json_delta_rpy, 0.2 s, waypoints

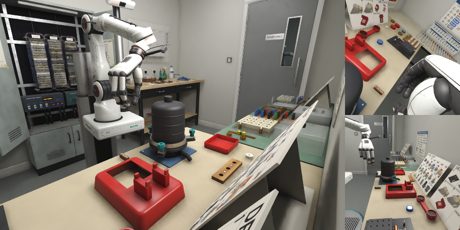R 468 -44 204, 4 0 -100, 31 -95 1, 21, tips 22 47 174, 33 89 176, 9 89 176, -14 57 91, -30 56 83. Base. Camera 1123 -361 361, -74 61 -29, 63 77 1

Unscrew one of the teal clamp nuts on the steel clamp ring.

{"arm": {"position": {"x": -4.1, "y": 11.7, "z": -7.3}, "rotation": {"roll": 0.8, "pitch": -1.6, "yaw": -8.0}, "grip": 0.25, "thumb": {"thumb_x": -1.4, "thumb_y": -8.5, "thumb_z": 2.1}, "index": {"index_x": 0.6, "index_y": 5.5, "index_z": 1.4}, "middle": {"middle_x": 0.0, "middle_y": 5.2, "middle_z": 1.8}, "ring": {"ring_x": -0.2, "ring_y": 0.2, "ring_z": 2.8}, "little": {"little_x": 0.2, "little_y": -0.5, "little_z": 1.7}}, "base": {"forward": -0.1, "left": -0.3, "turn_left": 0.0}}
